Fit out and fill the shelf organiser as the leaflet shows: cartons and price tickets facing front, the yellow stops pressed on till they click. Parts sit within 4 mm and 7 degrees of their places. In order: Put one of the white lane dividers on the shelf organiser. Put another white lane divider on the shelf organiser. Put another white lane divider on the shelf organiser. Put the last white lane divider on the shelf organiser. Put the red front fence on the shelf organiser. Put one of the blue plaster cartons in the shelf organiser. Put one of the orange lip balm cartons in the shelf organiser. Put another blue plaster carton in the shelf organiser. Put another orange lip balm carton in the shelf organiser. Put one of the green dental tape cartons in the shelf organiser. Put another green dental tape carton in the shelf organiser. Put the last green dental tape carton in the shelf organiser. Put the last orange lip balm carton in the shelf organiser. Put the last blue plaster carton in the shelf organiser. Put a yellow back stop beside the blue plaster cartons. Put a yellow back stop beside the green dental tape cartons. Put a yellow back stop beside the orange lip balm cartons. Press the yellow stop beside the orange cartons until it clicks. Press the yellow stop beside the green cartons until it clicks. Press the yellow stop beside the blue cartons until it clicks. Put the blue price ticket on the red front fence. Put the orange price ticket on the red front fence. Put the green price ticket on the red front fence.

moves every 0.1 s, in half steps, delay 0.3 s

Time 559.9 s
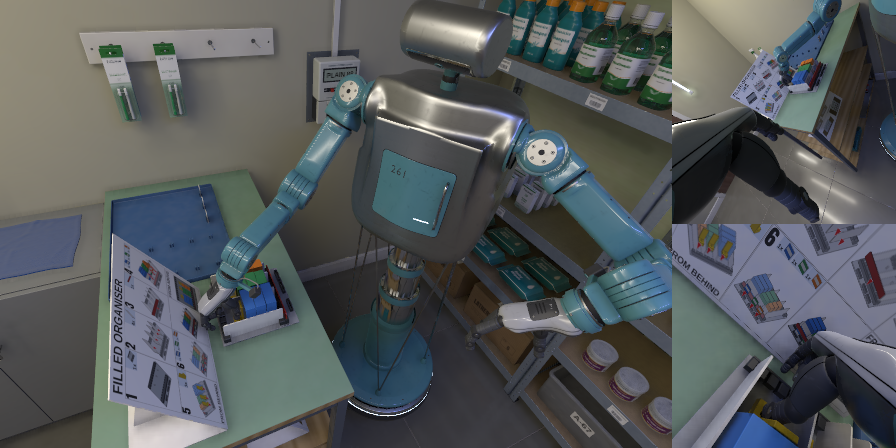C540 R436707392516599506410517460033t512513624i515578626m507544574e479649465 L580639336500600500598500482096t515512623i521394624m504394625e656618366

R491394519t500510500i500493500
R477420561499502503500t500501500i500497499
R461462603500502504500t500503499i501493498m500500499e473508596
R450490628498502505500t500501500i500498500m499500500
R449500630498502505500t500504500
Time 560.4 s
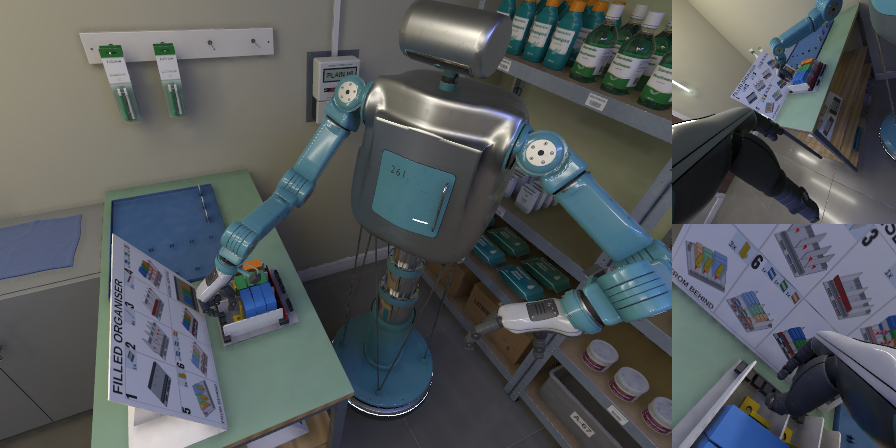C540 R435694394514599506410515460012t515527624i515564626m507544574e477650469 L580639335500600500598500482096t515512623i521394624m504394625e656618366

R451504630500502504500
R450504628500504504500t500501500i500498500
R450506628497504503500t500506499i501493498m500500499
R451506630497504503500t500501500i500499500m500500501
R451506630500502504500t500501500i500502500
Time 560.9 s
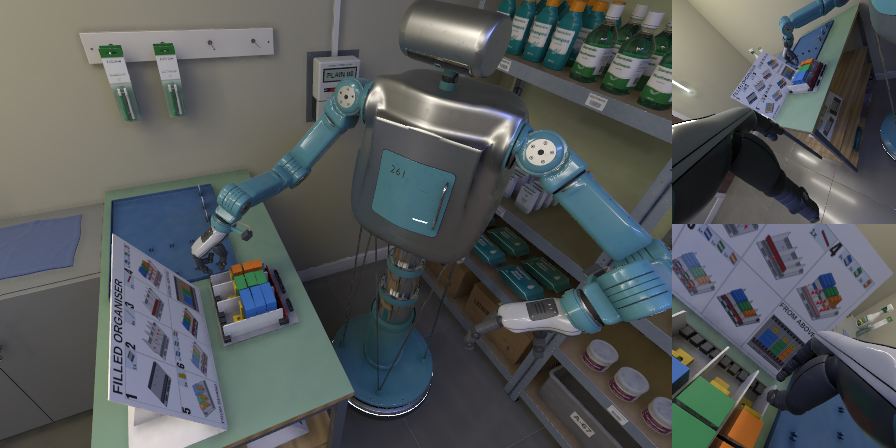C540 R423689426509599504408510462007t515530624i515561626m506544574e473651498 L580639335500600500598500482096t515512623i521394624m504394625e656618366

R450506628500502504500m500500501
R449506626498504505500
R450506628498504505500
R450506628500504504500
R450506628500504504500
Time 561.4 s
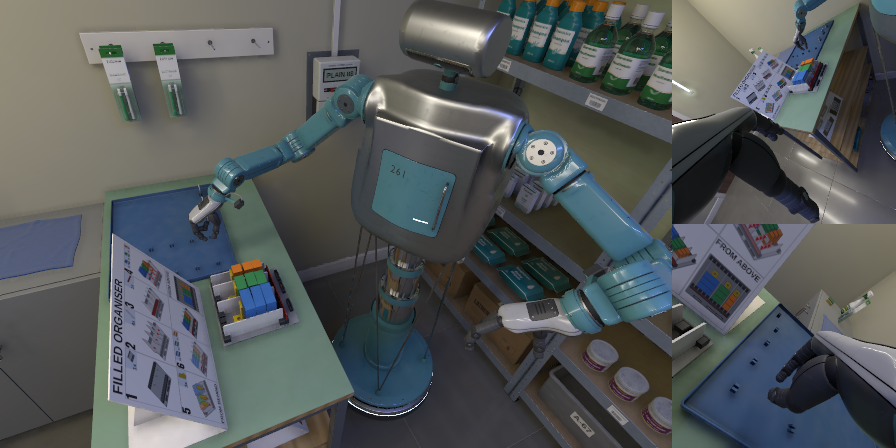C540 R410691460506600502407506464004t515532624i516560625m506544575e476643526 L580639335500600500598500482096t515512623i521394624m504394625e656618366

R450506628499502507500
R453506629499502507500
R454506626500504504500
R454508617500504504500
R465516588500502504500
